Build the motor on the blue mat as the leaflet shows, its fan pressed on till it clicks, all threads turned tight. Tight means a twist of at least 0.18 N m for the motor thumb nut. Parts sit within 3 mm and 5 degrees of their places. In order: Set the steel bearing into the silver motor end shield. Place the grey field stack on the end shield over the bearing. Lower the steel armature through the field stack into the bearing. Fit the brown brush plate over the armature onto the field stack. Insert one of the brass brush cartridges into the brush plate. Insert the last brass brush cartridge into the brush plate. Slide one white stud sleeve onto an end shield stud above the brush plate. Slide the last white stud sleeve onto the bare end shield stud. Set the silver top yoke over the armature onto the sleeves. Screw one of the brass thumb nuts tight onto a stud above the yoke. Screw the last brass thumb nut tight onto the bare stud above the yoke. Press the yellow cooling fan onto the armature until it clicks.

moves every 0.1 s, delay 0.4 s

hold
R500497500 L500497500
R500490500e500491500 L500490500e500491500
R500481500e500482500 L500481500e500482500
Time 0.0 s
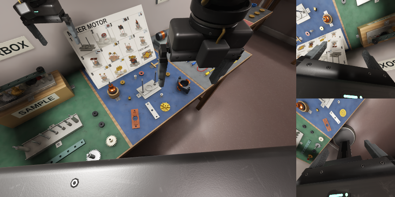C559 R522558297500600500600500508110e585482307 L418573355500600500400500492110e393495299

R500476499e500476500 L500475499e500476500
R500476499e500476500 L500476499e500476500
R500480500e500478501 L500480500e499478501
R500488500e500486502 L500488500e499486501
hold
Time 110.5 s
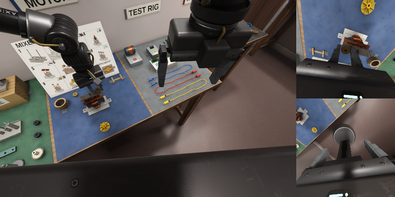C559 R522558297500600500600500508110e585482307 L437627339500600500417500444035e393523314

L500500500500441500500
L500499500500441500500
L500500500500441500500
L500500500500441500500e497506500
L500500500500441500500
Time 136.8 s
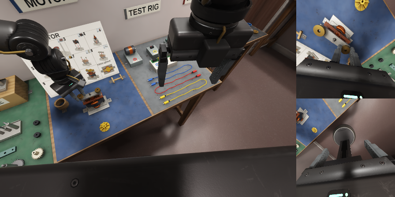C559 R522558297500600500600500508110e585482307 L419626329500600500442500418025e373528302

hold
L500500500500495500510
L500500500500488500508
L500500500500470500500
L500500500500453500500e500501500
L501500500500444500500
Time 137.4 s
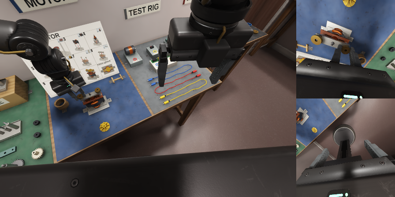C559 R522558297500600500600500508110e585482307 L419626329500600500419500441025e373527302

L501499500500442500500
L500499500500441500500
L499500500500441500500e498503499
L500500500501441500500
L500500500500441500500
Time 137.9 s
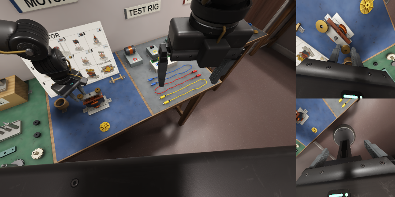C559 R522557297500600500600500508110e585482307 L419626329500600500465500406033e373528302

L500500500500441500500
L500500500500440500500e499503500
L500500500500440500500
L500500499500441500500
L500500499500440500500e500502500
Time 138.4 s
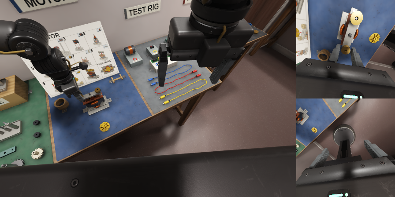C559 R522557297500600500600500508110e586482307 L419626329500600500561500421033e372530302

L501500500500441500500
L501500500500441500500
L500500500500442500500
L500500500500441500500
L500500500500441500500e499502500
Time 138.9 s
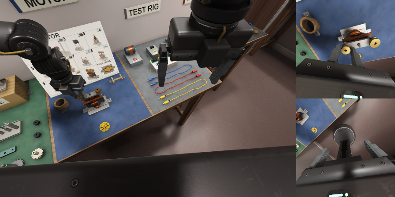C559 R522557297500600500600500508110e585482307 L419626329500600500599500512033e371532301

L500500500500441500500
L500499500500441500500e501495500
L500500500500440500500e501493500
L500499500500441500500
L500500499500441500500e500500500
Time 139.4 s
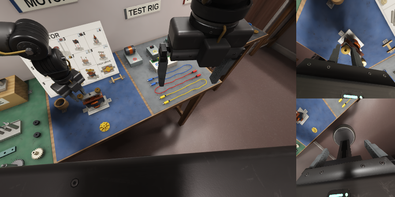C559 R522557297500600500600500508110e586482307 L419626329500600500541500591033e371534301

L500500500500441500500
L500500500500441500500
L500500500500445499500
L500500500500463499500e499501499
L500500500500484500500
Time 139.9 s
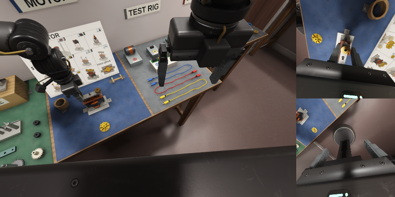C559 R522557297500600500600500508110e585482307 L419626329500600500444500583033e371533301

hold
hold
hold
L500499500500505500487
L500500500500513500500
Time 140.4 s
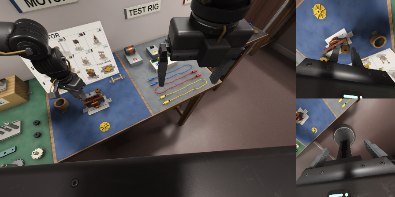C559 R522557297500600500600500508110e586482307 L419626329500600500403500524033e371534301

L500500500500530500500
L500500500500547500500
L500500500500557500500e501495500
L500500500500559500500
L500500500500559500494
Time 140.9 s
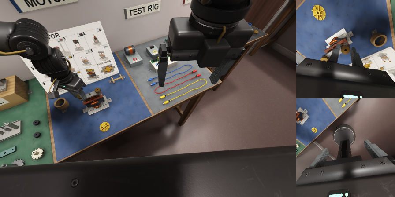C559 R522557297500600500600500508110e585482307 L419626329500600500405500531029e371534301

L500500500500559500500
L500500500500560500500e501495500
L500500500500559500500
L500500500500559500500
L500500500501560500500e502495500
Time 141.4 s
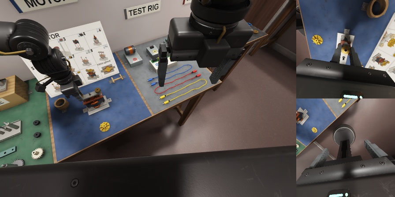C559 R522558297500600500600500508110e585482307 L419627329500600500466500594025e371533302

L500500500501560500500
L500500501500558501500
L500500501500558500500
L500500501500559500500e501495500
L500500501501560500500
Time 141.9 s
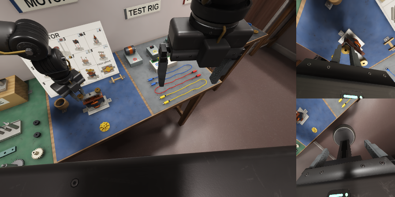C559 R522557297500600500600500508110e585482307 L419626329500600500564500577025e372531302

L500500501501560500500
L500500501500559500500e502494500
L500500501500559500500
L500500501500559500500
L501500501500560500500
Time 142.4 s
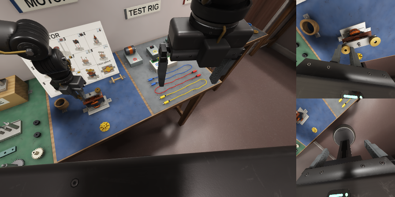C559 R522557297500600500600500508110e585482307 L419627329500600500599500486025e373529302

L501500500500560500500
L501500500500559500500e499502500
L501500500500559500500
L501500500500560500500
L501500500500560500500
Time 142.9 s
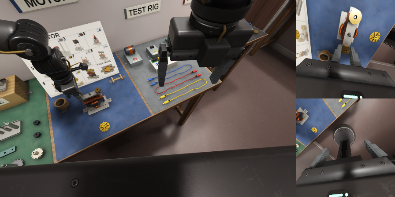C559 R522557297500600500600500508110e585482307 L419626329500600500540500408025e373527302

L501500500500555500500
L501500500500537500500
hold
L501500500500503500500
hold
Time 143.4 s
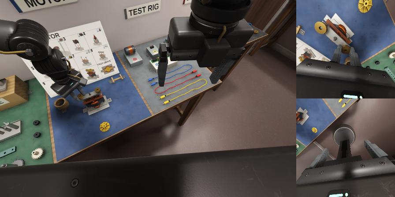C559 R522557297500600500600500508110e586482307 L419627329500600500443500418025e374527302

hold
L501500500500495500510
L501500500500487500508
L501500500500469500500e499501500
L500500500500453500500
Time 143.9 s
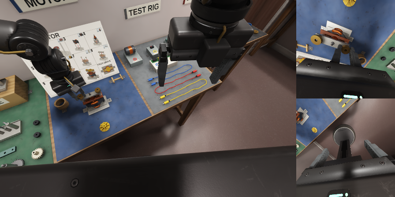C559 R522557297500600500600500508110e586482307 L419627329500600500419500441025e374527302

L499500500500443500500
L499500500500440500500e498502499
L500500500500441500500
L500500499500440500500
L500499499500441500500
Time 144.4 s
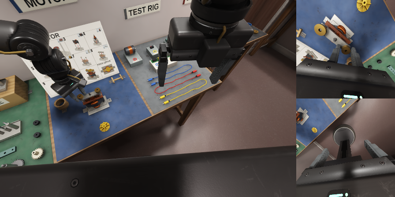C559 R522558297500600500600500508110e585482307 L419627329500600500455500411033e373528302

L500500500500441500500e497502499
L500500500500440500500
L500500500500441500500
L500500500500442500500
L500500500500441500500e499503500
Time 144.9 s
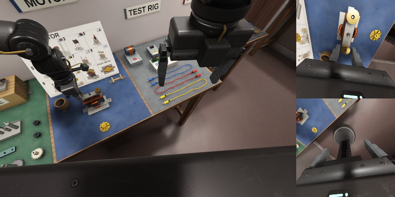C559 R522557297500600500600500508110e585482307 L419626329500600500553500415033e372530302

L500500500500440500500
L500499500501441500500
L500500500500441500500e500502500
L501500500500441500500
L501500500500441500500
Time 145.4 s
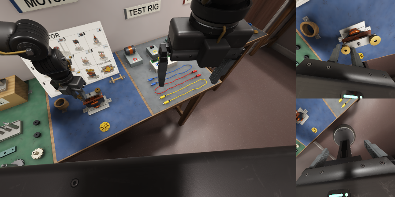C559 R522558297500600500600500508110e585482307 L419627329500600500600500502033e372532302

L500500499500441500500
L500500499500441500500e499503500
L500500500500440500500
L500500500500441499500e502496500
L500500500500441499500e503492500
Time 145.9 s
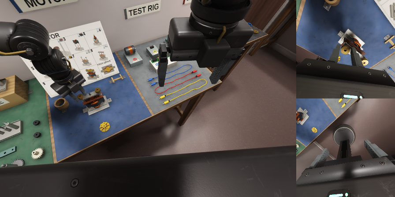C559 R522558297500600500600500508110e585482307 L419627329500600501551500586033e371534301

L500499500500441500500
L501499500500441500500
L500500500500441500500
L500500500500444500500e499503500
L500500500500463500500
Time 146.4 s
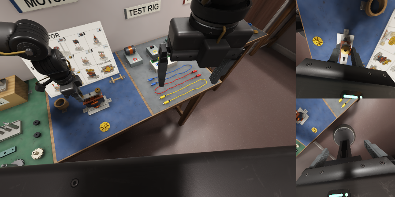C559 R522558297500600500600500508110e585482307 L419627329500600500452500588033e371533301

hold
hold
hold
hold
L500500500500505500487
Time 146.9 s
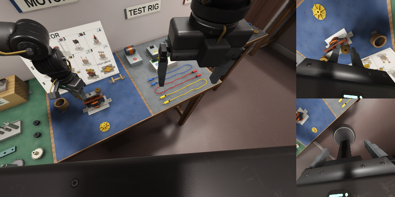C559 R522557297500600500600500508110e586482307 L419627329500600500403500526033e371534301

L500500500500512500500
L500500500500530500500
L500500500500547500500e499496499
L500500500500557500500
L500500500500559500494
L500500500500559500500e501496500
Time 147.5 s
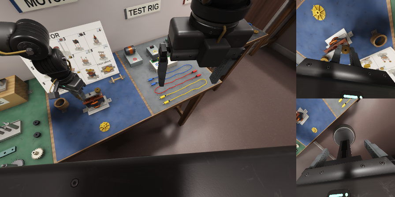C559 R522557297500600500600500508110e586482307 L419626329500600500405500531025e371534302

L500500500500559500500
L500500500500559500500e502493500
L500500500500559501500
L500500500500559501500
L500500500500560500500
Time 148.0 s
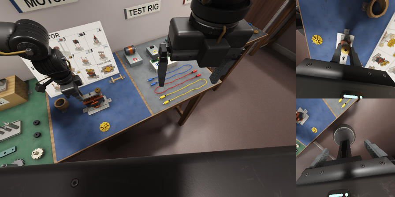C559 R522557297500600500600500508110e585482307 L419627329500600501466500594025e371533301

L500500500500560500500e501495500
L500500501500560500500
L500500501500559500500
L500500501500559500500e503496501
L500500501500559500500
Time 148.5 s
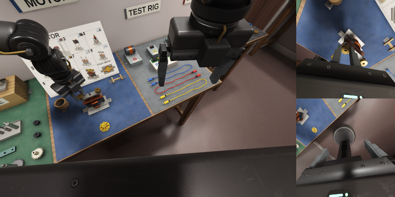C559 R522557297500600500600500508110e585482307 L419626329500600500563500578025e372531302

L500500501500559500500
L500500501501560500500e504496501
L500500501501560500500
L501500501501560500500
L501500501500559501500
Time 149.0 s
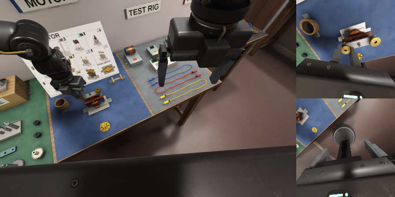C559 R522558297500600500600500508110e586482307 L419627329500600500599500487025e373529302

L501500500500559501500e500502501
L501500500500559500500
L501500500500559500500
L501500500500559500500
L501500500500559500500
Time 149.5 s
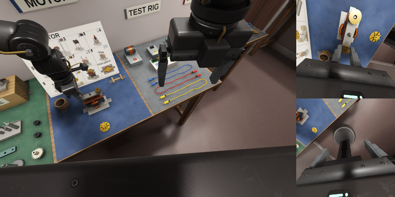C559 R522558297500600500600500508110e586482307 L419627329500600500540500408025e374527302

L501500500500556500500
L501500500500536500500e501496500
L501500500500515500500
hold
hold
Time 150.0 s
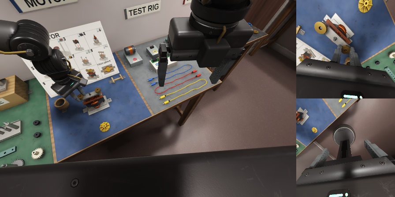C559 R522557297500600500600500508110e586482307 L419627329500600500442500418025e374527302

L501500500500495500510
L501500500500487500508
L501500500500470499500
L500500499500453500500
L499500499500443500500e498503499
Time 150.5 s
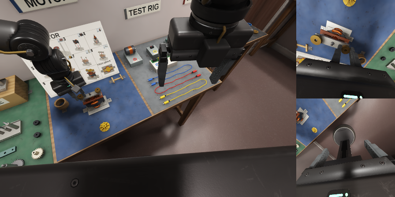C559 R522557297500600500600500508110e586482307 L419627329500600500419500441025e374526302

L499500500500440500500
L500500500500440500500
L500500500500441500500
L500500500500441500500e499502500
L500500500500441500500
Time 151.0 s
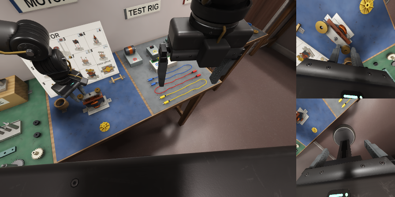C559 R522557297500600500600500508110e585482307 L419627329500600500464500407033e373528302

L500499500501441500500
L500500500501441500500
L500500500500440500500e499504500
L500500500500441500500
L501500500500441500500
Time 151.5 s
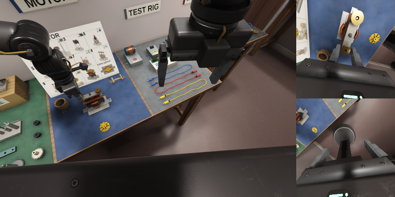C559 R522558297500600500600500508110e585482307 L419627329500600500562500422033e373530302

L500500499500441500500e498502499
L500500500500440499500
L500500500500441500500
L500500500500441500500
L500500500500441500500e499502500
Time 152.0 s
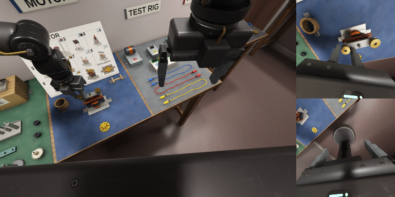C559 R522558297500600500600500508110e585482307 L419627329500600500599500511033e372532302

L500500500500441500500
L500500500500441500500
L500500499500441500500e499503500
L500499500500441499500e502496500
L500500500500441499500e503491500
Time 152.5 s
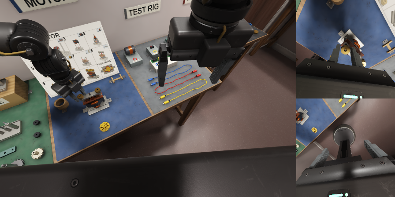C559 R522557297500600500600500508110e586482307 L419627329500600500541500591033e371534301

L501500500500441500500
L501500499500440500500
L500500500500444500500
L499500500500463500500
hold
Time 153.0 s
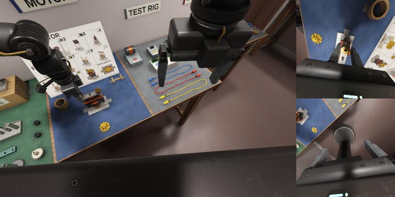C559 R522558297500600500600500508110e586482307 L419627329500600500444500583033e371533301

hold
hold
L501499500500505500487e500497500
L501500500500512500500e500496500
L500500500500530500500
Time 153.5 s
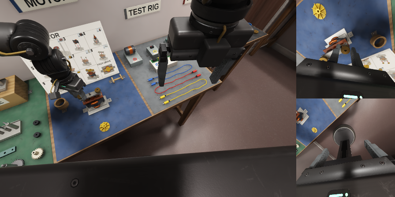C559 R522557297500600500600500508110e586482307 L419627329500600500403500524033e371535301

L500500500500547500500
L500500500500557500500e501495500
L500500500500559500500
L500500500500559500494
L500500500500559500500e503496501
